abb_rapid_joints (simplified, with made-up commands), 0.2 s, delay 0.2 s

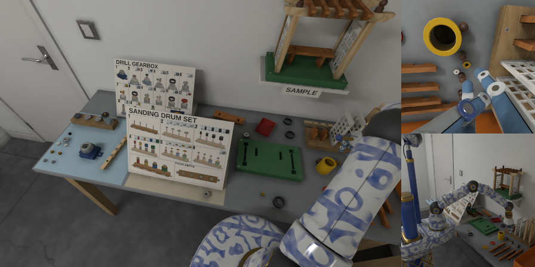R joints 29 52 -12 72 20 49 -21, 570 -336 101, 17 -1 -99, 88 -44 15, 29, tips 0 34 130, 13 12 155, -15 8 155. Torso joints 581. Base. Camera 14 167 780, 61 13 -78, 20 -98 0
MoveAbsJ [28.5,52.5,-12.1,72.3,19.6,49.4,-20.9], v10, fine, tool0;
g_MoveTo 29.3;
Set_thumb [0.0,33.8,129.9];
Set_index [12.8,12.2,155.3];
Set_middle [-14.7,7.6,155.0];
Set_torso [581.5];
Set_base [0.0,0.0,0.0];

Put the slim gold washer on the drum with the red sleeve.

MoveAbsJ [28.6,52.4,-12.2,72.1,19.5,49.9,-20.8], v10, fine, tool0;
g_MoveTo 33.9;
Set_thumb [0.0,16.3,141.9];
Set_index [23.3,17.7,156.8];
Set_middle [-25.3,14.1,157.0];
Set_base [0.0,-0.2,0.0];
